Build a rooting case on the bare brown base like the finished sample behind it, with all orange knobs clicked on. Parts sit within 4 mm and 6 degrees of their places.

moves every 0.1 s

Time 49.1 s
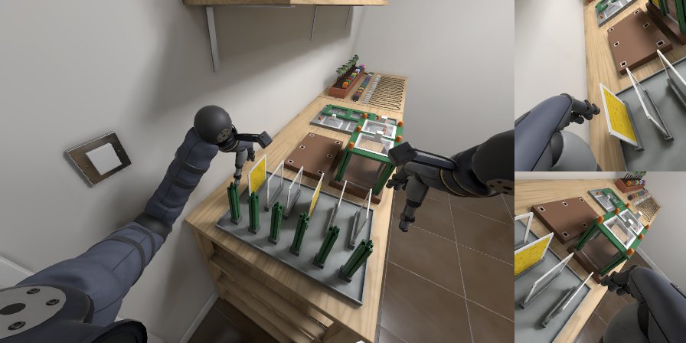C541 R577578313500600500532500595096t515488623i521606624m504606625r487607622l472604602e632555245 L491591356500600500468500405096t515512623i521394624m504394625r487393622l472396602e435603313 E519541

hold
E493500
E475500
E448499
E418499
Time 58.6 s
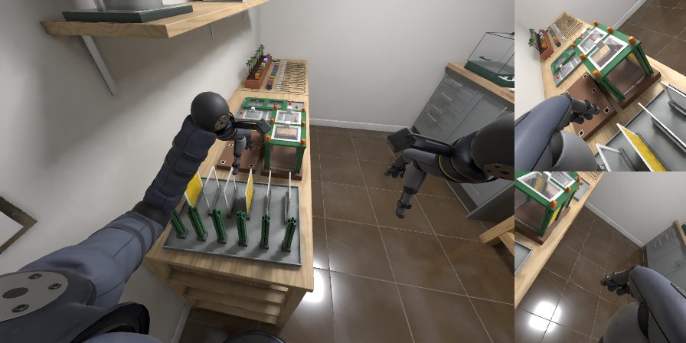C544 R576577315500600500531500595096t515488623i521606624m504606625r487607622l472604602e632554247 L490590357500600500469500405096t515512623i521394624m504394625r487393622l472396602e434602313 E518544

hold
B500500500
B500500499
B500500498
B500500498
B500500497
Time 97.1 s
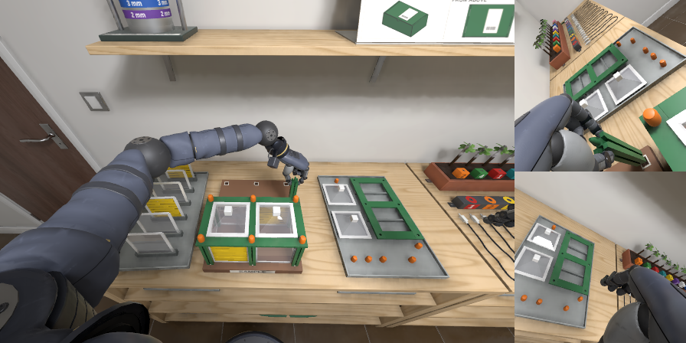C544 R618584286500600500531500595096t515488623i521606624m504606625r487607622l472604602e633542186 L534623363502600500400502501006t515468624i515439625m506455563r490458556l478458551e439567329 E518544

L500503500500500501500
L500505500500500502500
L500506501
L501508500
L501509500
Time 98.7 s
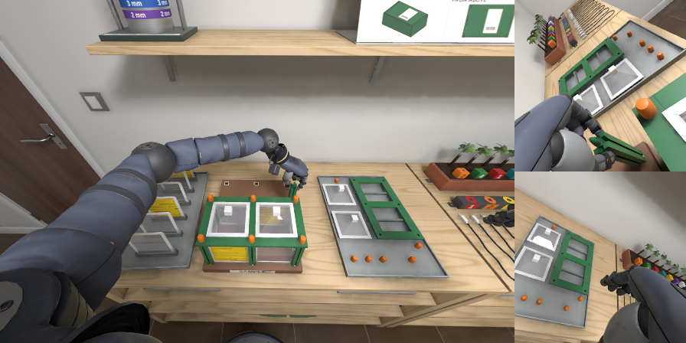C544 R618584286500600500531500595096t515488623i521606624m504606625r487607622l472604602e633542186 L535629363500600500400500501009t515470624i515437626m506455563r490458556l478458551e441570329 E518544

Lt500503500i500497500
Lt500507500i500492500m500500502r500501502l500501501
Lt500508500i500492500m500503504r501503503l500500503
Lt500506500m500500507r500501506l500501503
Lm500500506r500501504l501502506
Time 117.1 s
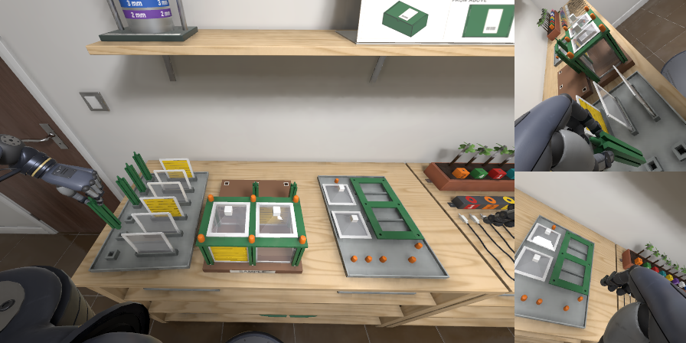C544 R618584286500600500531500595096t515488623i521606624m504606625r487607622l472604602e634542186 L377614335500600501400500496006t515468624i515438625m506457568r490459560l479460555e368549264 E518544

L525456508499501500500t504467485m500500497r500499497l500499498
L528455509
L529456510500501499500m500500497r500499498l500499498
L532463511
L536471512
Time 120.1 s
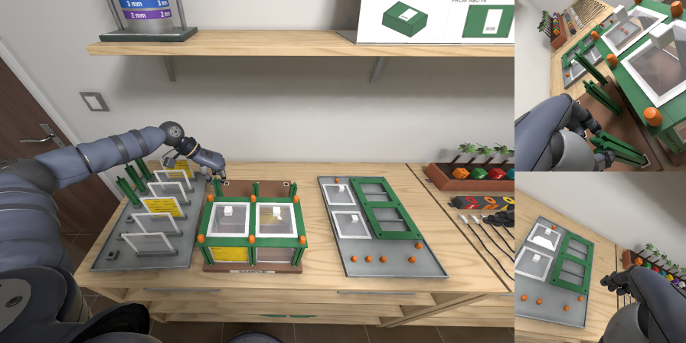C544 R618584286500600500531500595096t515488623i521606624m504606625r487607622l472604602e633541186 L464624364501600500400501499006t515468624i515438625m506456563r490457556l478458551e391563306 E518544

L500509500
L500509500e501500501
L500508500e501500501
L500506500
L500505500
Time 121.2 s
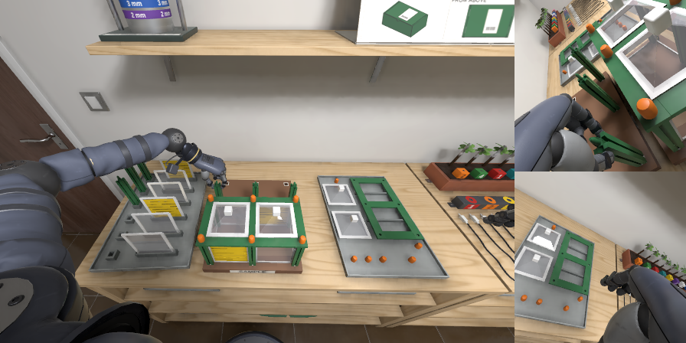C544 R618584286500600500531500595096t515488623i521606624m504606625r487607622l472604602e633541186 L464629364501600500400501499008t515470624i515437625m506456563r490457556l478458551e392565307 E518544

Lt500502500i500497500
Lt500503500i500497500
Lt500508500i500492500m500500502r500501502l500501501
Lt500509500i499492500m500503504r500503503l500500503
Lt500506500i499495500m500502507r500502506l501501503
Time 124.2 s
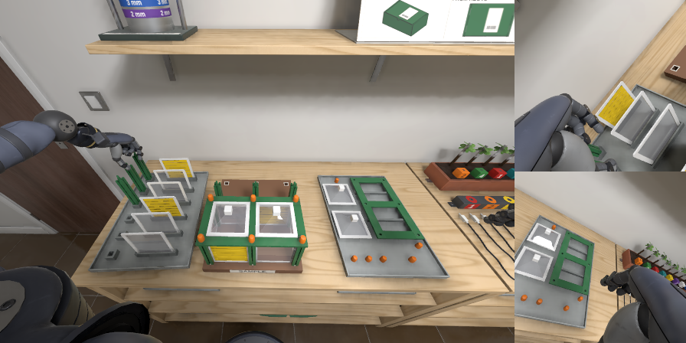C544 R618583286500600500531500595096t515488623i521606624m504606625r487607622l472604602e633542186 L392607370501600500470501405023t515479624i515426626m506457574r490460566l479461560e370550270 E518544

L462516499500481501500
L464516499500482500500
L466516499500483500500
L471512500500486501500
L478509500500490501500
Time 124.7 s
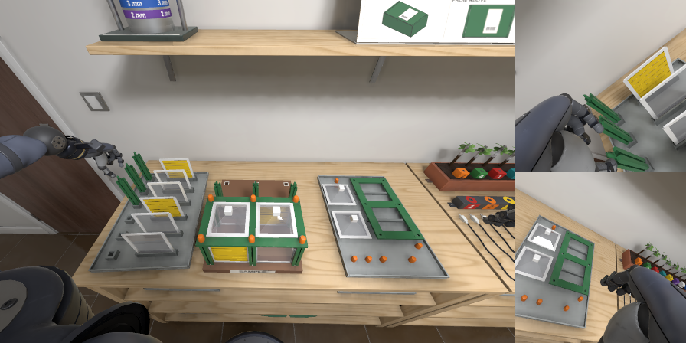C544 R618584286500600500531500595096t515488623i521606624m504606625r487607622l472604602e633541186 L375615370500600500500500400023t515479624i515426626m506457574r490460566l479461560e369549268 E518544

L487506500500494500500
L495502500500497500500
hold
hold
hold
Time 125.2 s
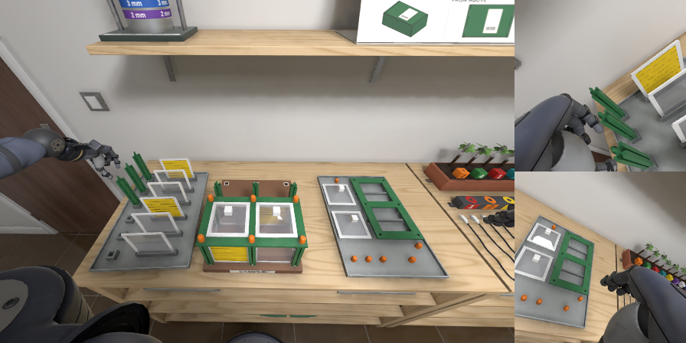C544 R618584286500600500531500595096t515488623i521606624m504606625r487607622l472604602e633541186 L372616370500600500504500400023t515479624i515426626m506457574r490460566l479461560e369549268 E518544

L500505500
L500511499
L500517499
L500520500
L500521500
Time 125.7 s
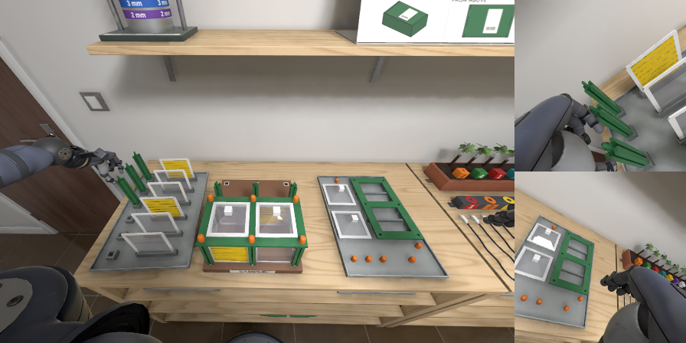C544 R618584286500600500531500595096t515488623i521606624m504606625r487607622l472604602e633541186 L372623370500600500504500400023t515479624i515426626m506457574r490460566l479461560e370550270 E518544

L500519500t501496500i500505500
L500515500
L500510500t500496500i500506500
L500505500t500496500i500506500
Li500506500
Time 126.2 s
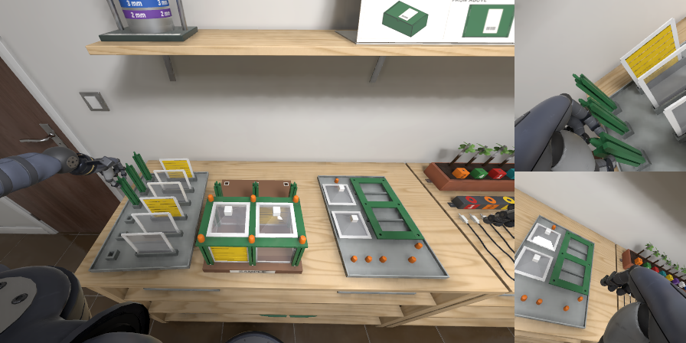C544 R618584286500600500531500595096t515488623i521606624m504606625r487607622l472604602e633541186 L372629370500600500504500400014t515474624i515434626m506457574r490460566l479461560e370551272 E518544

Lt500497500i500506500
Lt500496500i500506500
Li501506500
Lt500499500i500503499
Lt501487497i502514495m500500498r500500499l500500499
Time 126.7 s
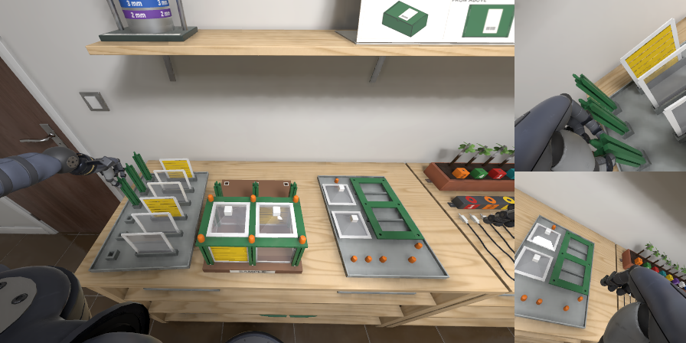C544 R618584286500600500531500595096t515488623i521606624m504606625r487607622l472604602e633541186 L372629370500600500504500400010t515472625i516438626m506456574r490460566l479461560e370551272 E518544

Lt502474490i504526488m500500497r500500497l500500497
L500499500t504465485i507532483m500500497
L500495500m500500497r500500497
L500489500i504533483m500500497r500500497l501499498
L501482499m500500497l501499498
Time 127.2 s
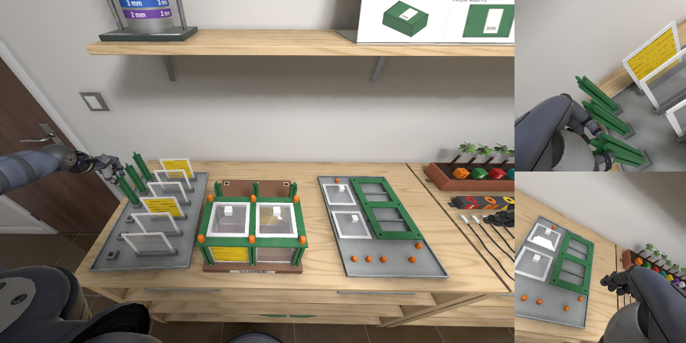C544 R618584286500600500531500595096t515488623i521606624m504606625r487607622l472604602e634541185 L372627370500600500504500400007t515470624i516440625m506456570r490460562l479460556e370550271 E518544

L503475499m500500497r500500497l501499498
L505468499m500500497r500500497l500500498
L509462499
L513456498m500500497r499499498l500500498
L516453497e497502492
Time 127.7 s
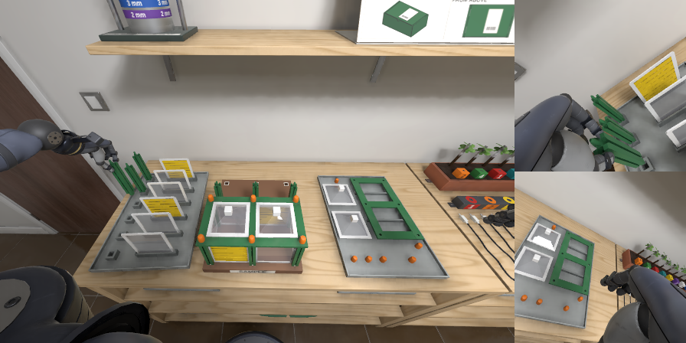C544 R618584286500600500531500595096t515488623i521606624m504606625r487607622l472604602e633542186 L377607369500600501504501400007t515470624i516440625m507456565r490460558l479460553e369548266 E518544

L520454498500501500500e499504495
L524459499m500499498r500499499l500499499e501501502
L531468501
L538476504
L544484507500501500500r500499499l500499499
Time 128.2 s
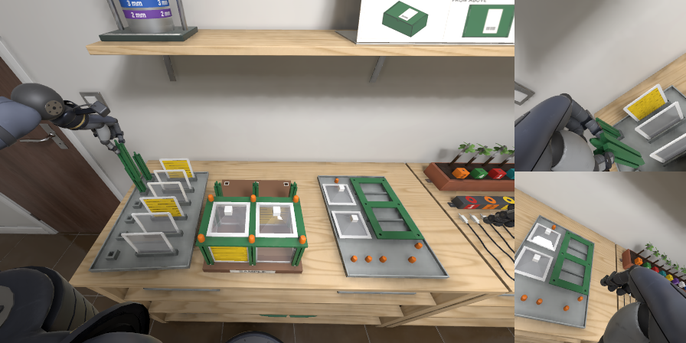C544 R618584286500600500531500595096t515488623i521606624m504606625r487607622l472604602e633541186 L393588370500600501503501400007t515470624i516440625m507455563r490459557l478459552e369549268 E518544

L549491508
L551493508
L551494508
L551493508
L551494508501501500500
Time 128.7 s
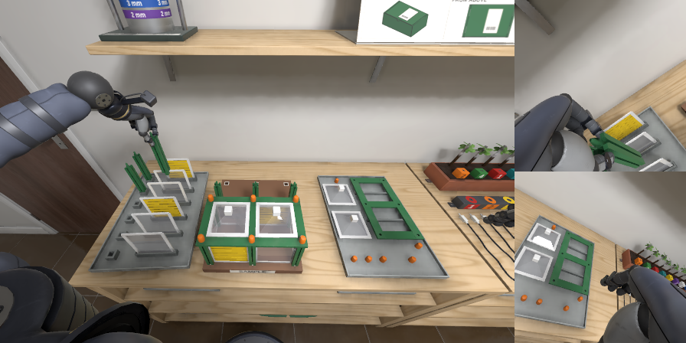C544 R618584286500600500531500595096t515488623i521606624m504606625r487607622l472604602e633541186 L421584374500600501503501400007t515470624i516440625m507455563r490458556l478458551e374551283 E518544

L551493508
L551493508500501500500e520501536
L552494508
L551495509
L548501509t506467485r499499500
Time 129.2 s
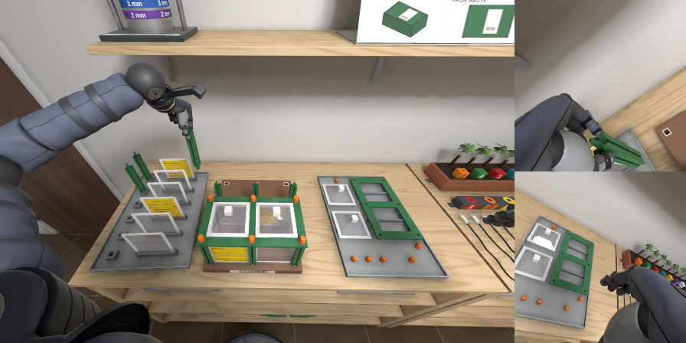C544 R618584286500600500531500595096t515488623i521606624m504606625r487607622l472604602e633541186 L449582379500600501501501400007t515470624i516440625m507455563r490458556l478458551e386553302 E518544

L546507510
L542517511501501500500
L539524513e525507521
L537530514e527509520
L536534514e528511519
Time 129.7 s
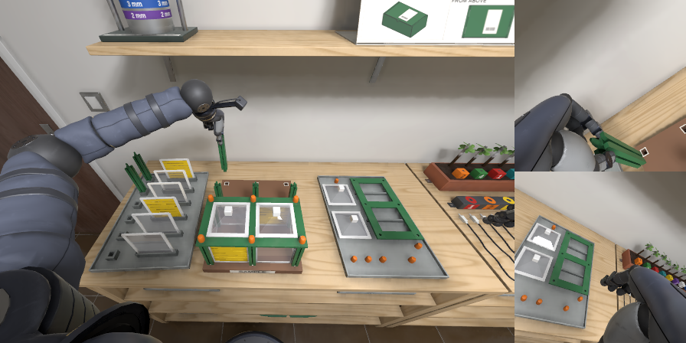C544 R618584286500600500531500595096t515488623i521606624m504606625r487607622l472604602e633541186 L471594386500600502500502400007t517469624i516440625m507455563r489457556l478458551e402557316 E518544

L536536514
L535534515501501500500t503468486
L535534515
L535534514
L533532513
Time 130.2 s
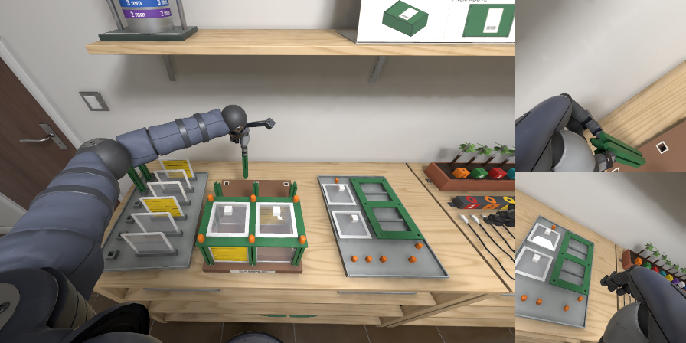C544 R618583286500600500531500595096t515488623i521606624m504606625r487607622l472604602e633541186 L489611393500600502500502400007t517469624i516440625m507455563r489457556l478458551e419565325 E518544

L530529512
L524522509501501499500
L516516506
L507507503
hold
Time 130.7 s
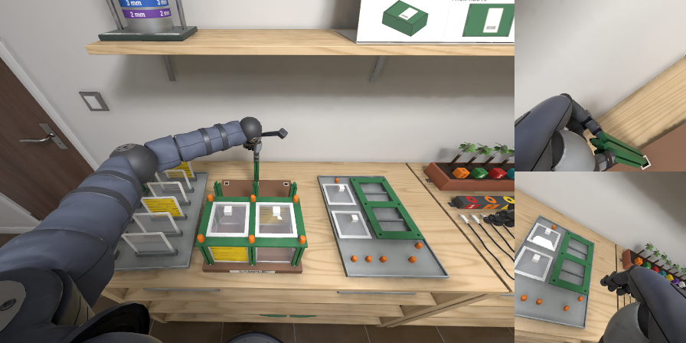C544 R618583286500600500531500595096t515488623i521606624m504606625r487607622l472604602e633541186 L500622398500600503499503400007t517469624i516440625m507455563r489457556l478458551e431570327 E518544

L499499500
hold
L500500500
L500502501499501500500
L499503501
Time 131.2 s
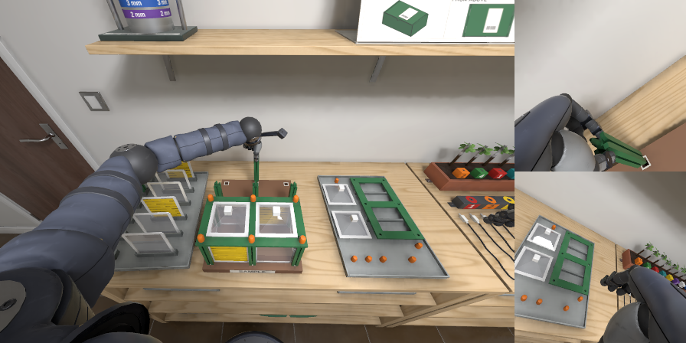C544 R618583286500600500531500595096t515488623i521606624m504606625r487607622l472604602e633541186 L500622398500600502498502400007t517469624i516440625m507455563r489457556l478458551e431570327 E518544

L498505501499501500500
L498507501499502500500t502468486
L499509501
L500510500e501501500
L501510500
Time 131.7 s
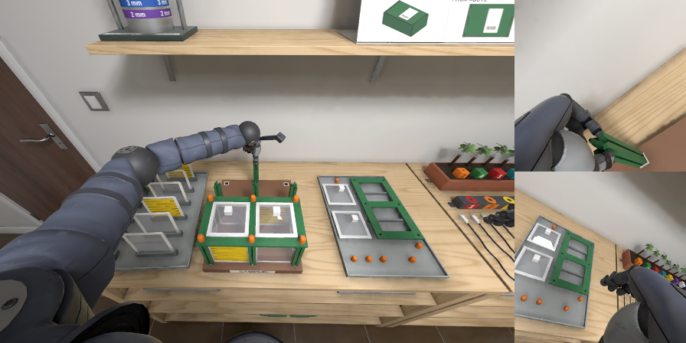C544 R618583286500600500531500595096t515488623i521606624m504606625r487607622l472604602e633542186 L499627399500600501496501400007t516469624i516440625m507455563r489457556l478458551e431572327 E518544

L500508500
L499507499
L499505500
hold
hold
hold
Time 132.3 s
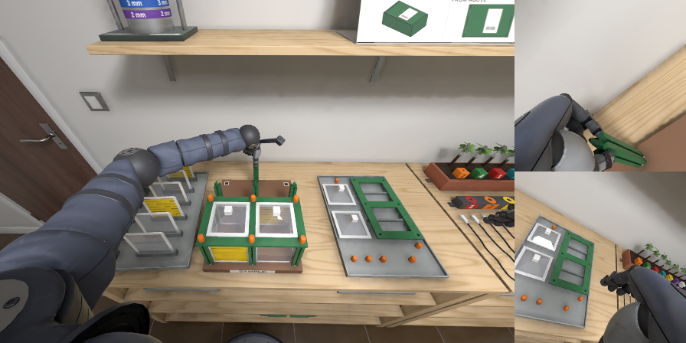C544 R618584286500600500531500595096t515488623i521606624m504606625r487607622l472604602e633542186 L499629399501600501496501400007t516469624i516440625m507455563r489457556l478458551e432573327 E518544

Lt502475490i505526488
L500501500t500491498i501509497
Lt500501500i500499500
Lt500502500i500498500
Lt500503500i500497500
Lt500504500i500496500
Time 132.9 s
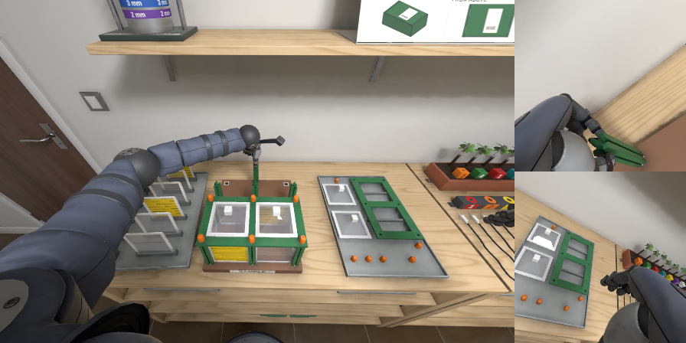C544 R618584286500600500531500595096t515488623i521606624m504606625r487607622l472604602e633541186 L499630399500600501496501400012t515473624i515436626m507455563r489457556l478458551e432573327 E518544

Lt500509500i500489500m500502503r500501502l501502503
Lt500506500i500492500m500503505r500502506l500501503
Lm500501509r500501504l500501504
Lm500500506r500501503l500501502
L500499500m500499506r500500502l501502504
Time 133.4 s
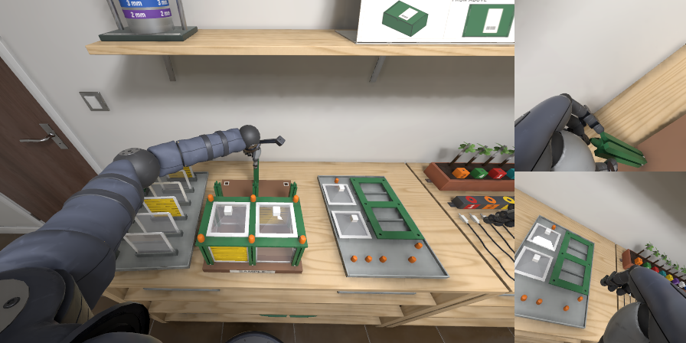C544 R618583286500600500531500595096t515488623i521606624m504606625r487607622l472604602e633542186 L499630399500600501496501400022t515479624i515428626m507457571r490459561l478460555e432573327 E518544

L500492500
L499484500r500500502l501501504
L496474500r500500502l501500502
L492467500i500499500r500500502
L482467500r500500502
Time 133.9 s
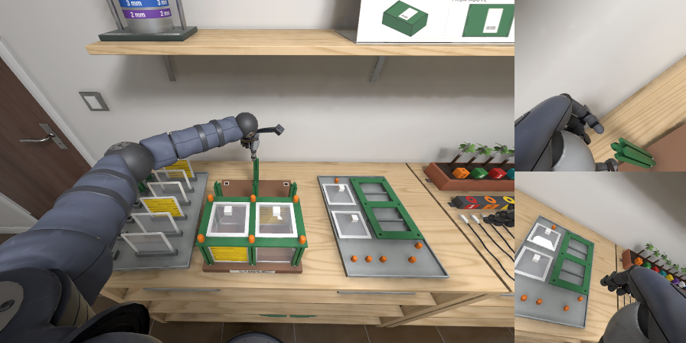C544 R618584286500600500531500595096t515488623i521606624m504606625r487607622l472604602e633542186 L497617399501600501496502400022t515479624i515427626m507457574r490459564l479461559e429569327 E518544

L471473499499499500500e475485495
L460482498e466488490
L452491497r500501501e462494486
L447497497500499500500e460497482
L446499496e461496480
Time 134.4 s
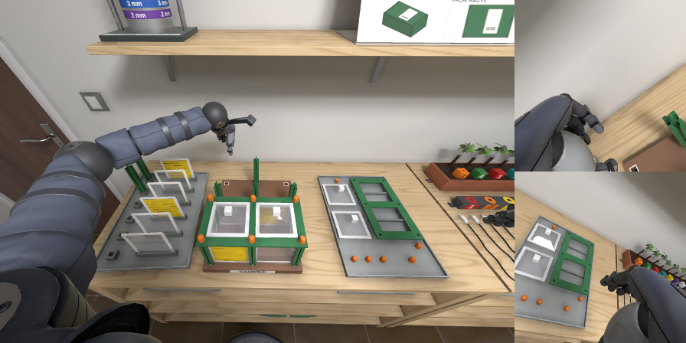C544 R618584286500600500531500595096t515488623i521606624m504606625r487607622l472604602e633541186 L473611397500600501498501400023t515479624i515427626m507457574r490460566l479461559e412564321 E518544

L446501496500499500500e463497478
L447501496499499500500e466496477
L447501496499499500500e469494477
L446500496500499500500
L446500496500499500500
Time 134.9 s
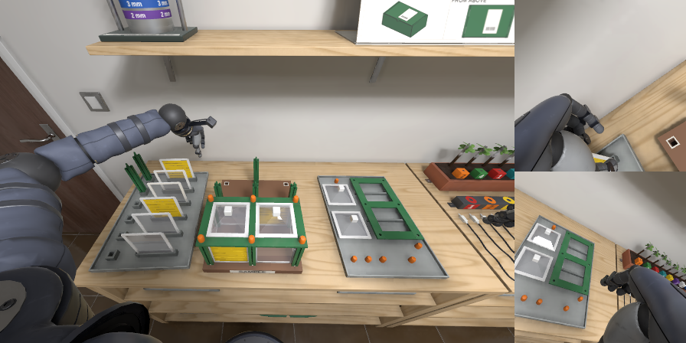C544 R618584286500600500531500595096t515488623i521606624m504606625r487607622l472604602e633541185 L443611395501600501500501400023t515479624i515427626m507457574r490460566l479461559e393562308 E518544

L446500496500499500500
L446501496500499500500
L446501496500499500500
L447500496500499500500
L446500496499498500500
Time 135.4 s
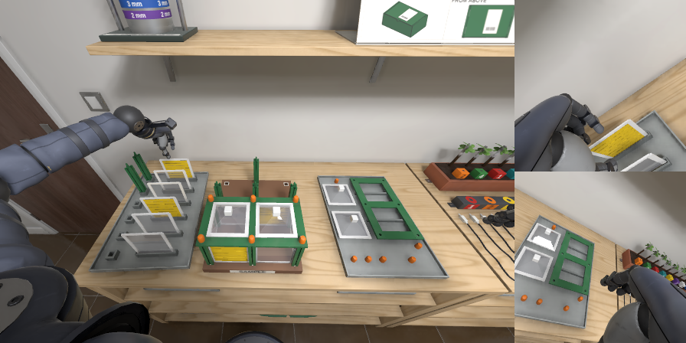C544 R618584286500600500531500595096t515488623i521606624m504606625r487607622l472604602e633541186 L414612393501600500501500400023t515479624i515427626m507457574r490460566l479461559e382559295 E518544

L446501496
L446501496500499501500
L447502495
L448504494500499500500
L451506494500499500500
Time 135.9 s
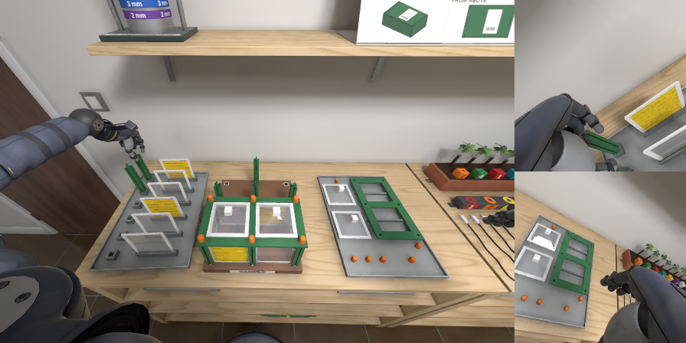C544 R618584286500600500531500595096t515488623i521606624m504606625r487607622l472604602e633541186 L387613390500600500503500400023t515479624i515427626m507457574r490460566l479461559e376556287 E518544

L456507494500499500500
L466507494
L476506496
L488503498
hold
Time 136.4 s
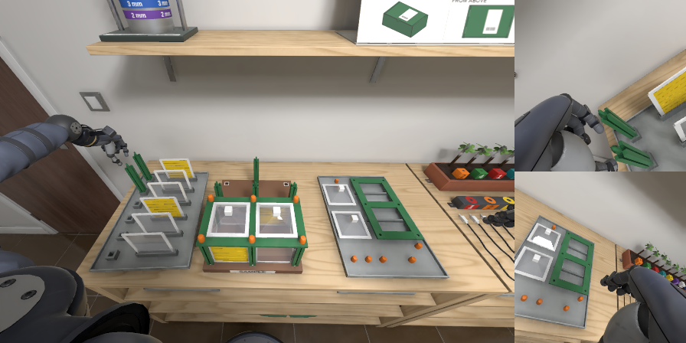C544 R618584286500600500531500595096t515488623i521606624m504606625r487607622l472604602e634541186 L371616388501600500504500400023t515479624i515427626m507457574r490460566l479461559e375556285 E518544

hold
hold
hold
L500505500500499500500
L500511500
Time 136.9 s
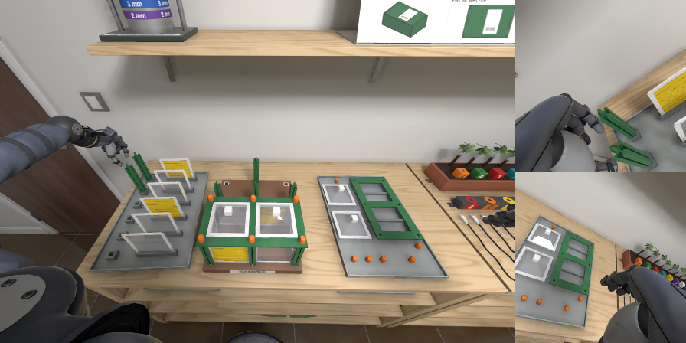C544 R618584286500600500531500595096t515488623i521606624m504606625r487607622l472604602e633541186 L371617388500600500505500400023t515479624i515427626m507457574r490460566l479461559e375556285 E518544

L501517500
L501520500
L500521499
L500519499t500497501i500505500
L500514500t500496501i500506500
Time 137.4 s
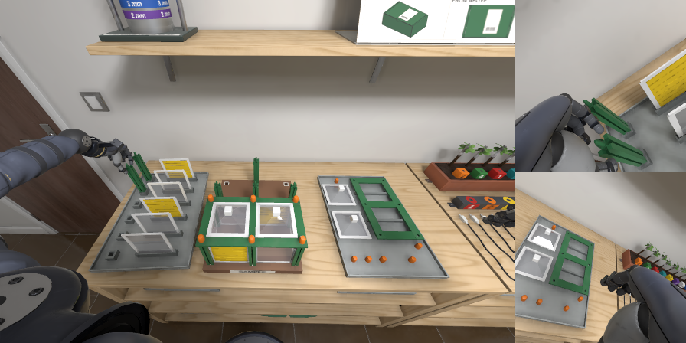C544 R618584286500600500531500595096t515488623i521606624m504606625r487607622l472604602e633541186 L371628387500600500505500400020t515478625i515429626m507457574r490460566l479461559e376558287 E518544

L500510500t500496500
L500505500t500494500i500506500
Lt500494500i500506500
Li500506500
Lt499495500i500506500
